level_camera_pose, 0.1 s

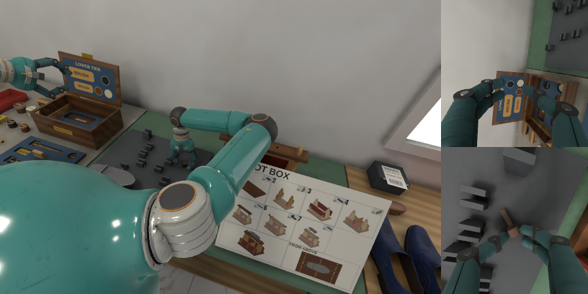R -72 681 646, 7 100 0, 100 -7 1, 19, tips 0 -18 145, 12 18 147, -12 19 146. L -465 373 687, 42 47 78, -8 87 -48, 32, tips 0 25 145, 12 -24 146, -12 -24 146. Base. Camera 711, 7 66 75, 99 -11 0
R482670412507600500600493501019t500500500i500500500m500500500 L384593422542547578492587452032t500500500i500500500m500500500 B500500500

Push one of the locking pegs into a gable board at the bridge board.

R482670412507600500600493501011t500505500i500495500m500496500
